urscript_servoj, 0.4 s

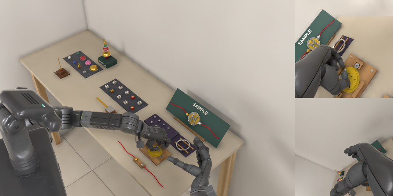R joints 34 28 -17 108 -77 48 -127, 467 -50 346, -28 94 17, 96 29 -5, 96, tips 15 -12 123, 21 106 124, 4 106 125, -13 107 122, -28 104 102. L joints 30 45 -39 108 29 -63 35, 504 230 16, 8 -2 -100, -98 16 -8, 4, tips 17 -33 106, 18 -61 108, 6 -43 74, -10 -40 65, -21 -39 59. Torso joints 279. Camera 115 -667 1228, 26 69 -68, 92 -39 -4
servoj([0.5935, 0.4931, -0.2961, 1.8851, -1.3515, 0.8304, -2.2136]) # right
rq_move(0) # right
set_thumb([0.015, -0.012, 0.123]) # right
set_index([0.021, 0.106, 0.124]) # right
set_middle([0.004, 0.106, 0.125]) # right
set_ring([-0.013, 0.107, 0.122]) # right
set_little([-0.028, 0.104, 0.102]) # right
servoj([0.5180, 0.7862, -0.6772, 1.8792, 0.5084, -1.0965, 0.6056]) # left
rq_move(244) # left
set_thumb([0.017, -0.033, 0.106]) # left
set_index([0.018, -0.061, 0.108]) # left
set_middle([0.006, -0.043, 0.074]) # left
set_ring([-0.010, -0.040, 0.065]) # left
set_little([-0.021, -0.039, 0.059]) # left
set_torso([0.279])

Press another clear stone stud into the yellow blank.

servoj([0.4845, 0.8187, -0.6636, 1.9233, 0.5087, -1.0952, 0.6223]) # left
